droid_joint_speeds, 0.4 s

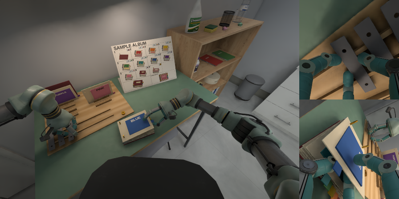R joints 56 26 -71 78 -72 80 128, 440 40 51, -41 85 -33, 68 52 51, 17, tips 0 -16 146, 14 8 147, -15 7 146. L joints 46 76 -55 119 -136 106 127, 369 407 25, 0 0 -100, -50 86 0, 29, tips 0 24 147, 18 -12 146, -18 -12 146. Torso joints 404. Base. Camera 106 6 559, 68 4 -73, 5 -100 0

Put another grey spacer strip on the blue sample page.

[0.01, 0.02, 0.00, -0.03, 0.01, 0.04, -0.05, 0.88, 0.000, 0.000, 0.000, 0.000, 0.000, 0.000, 0.002, 0.001, 0.000, 0.00, 0.00, 0.00, 0.00, 0.00, 0.00, 0.00, 0.90, 0.000, 0.000, 0.000, 0.000, 0.000, 0.000, 0.000, 0.000, 0.000, 0.000, 0.000, 0.000, 0.000]
